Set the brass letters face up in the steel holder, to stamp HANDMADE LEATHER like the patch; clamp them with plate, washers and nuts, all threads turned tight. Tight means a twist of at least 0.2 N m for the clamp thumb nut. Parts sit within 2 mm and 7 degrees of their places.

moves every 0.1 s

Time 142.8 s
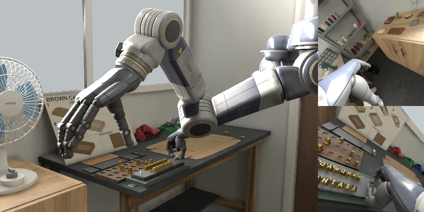C507 R513590546500600500441500581004t518532607i518559608m506545564r490542558l478541552e576544586 L470532383500600500585500552096t515512623i521394624m504394625r487393622l472396602e521530446

hold
R501497500
R501494500
R501495499
hold
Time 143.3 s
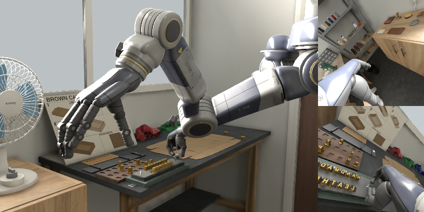C507 R513588545500600500441500581004t518532607i518559608m506545564r490542558l478541552e576544586 L470532383500600500585500552096t515512623i521394624m504394625r487393622l472396602e521530446

hold
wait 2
R501502501
R501503501
R501504501
R500504500
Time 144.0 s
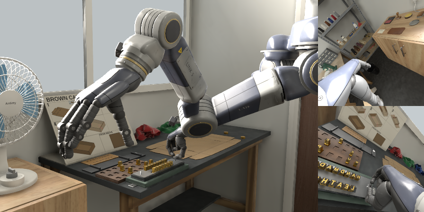C507 R513589546500600500441500581005t518532607i518559608m506545564r490542558l478541552e577544587 L470532383500600500585500552096t515512623i521394624m504394625r487393622l472396602e521530446

R500503500
R501503499
hold
hold
R501501500
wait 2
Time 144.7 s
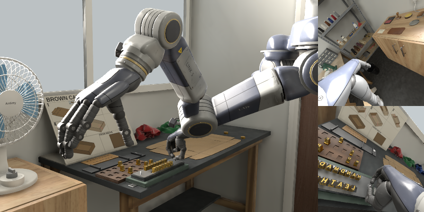C507 R513590546500600500441500581005t518532607i518559608m506545564r490542558l478541552e577544586 L470532383500600500585500552096t515512623i521394624m504394625r487393622l472396602e521530446

R501503500
R501504500
R501504500e499497501
R501504500i501497498
Rt500501499i500499499
